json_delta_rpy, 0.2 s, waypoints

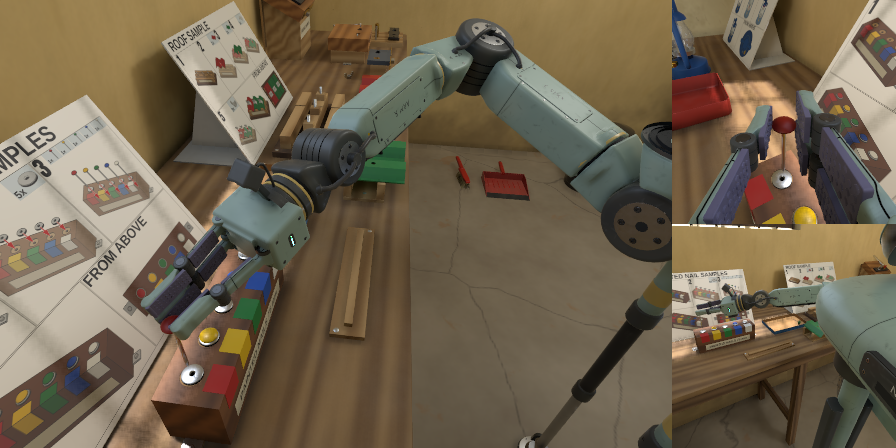R 677 445 174, 16 96 -24, 99 -17 1, 19. Base. Camera 438 604 479, 34 -71 -62, -90 -44 1

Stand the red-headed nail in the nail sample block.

{"arm": {"position": {"x": -1.1, "y": -0.3, "z": -6.9}, "rotation": {"roll": -0.4, "pitch": -0.4, "yaw": 0.5}, "grip": 0.00}, "base": {"forward": -0.7, "left": 0.3, "turn_left": 0.0}}
